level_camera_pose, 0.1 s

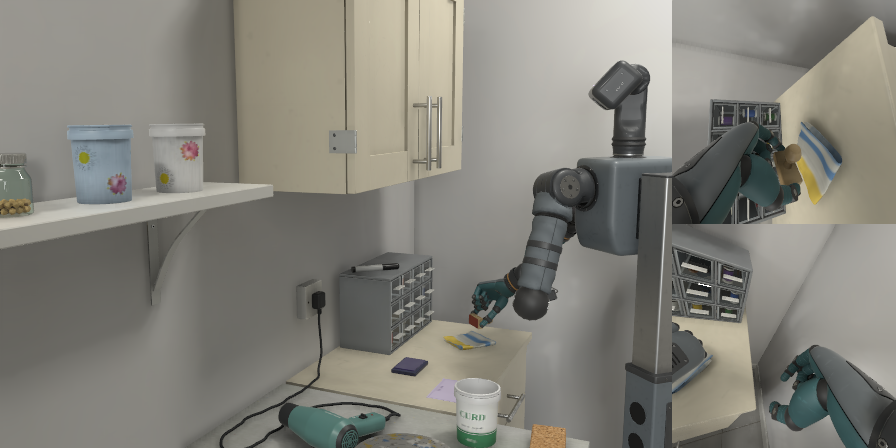R 570 448 1935, -16 98 -8, -47 0 89, 20, tips 15 23 124, 15 71 126, 6 43 75, -10 40 66, -21 39 60. L 388 550 1832, -61 77 -17, 26 -1 -97, 31, tips 15 -16 124, 14 -79 125, 6 -44 63, -10 -43 56, -22 -42 51. Camera 621, 0 15 99, 100 1 0
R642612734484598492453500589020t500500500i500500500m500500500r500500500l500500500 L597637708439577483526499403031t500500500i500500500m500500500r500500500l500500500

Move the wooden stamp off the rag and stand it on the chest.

Ri500500499l500501499 L596638704452587486526499404015t501476495i503525495
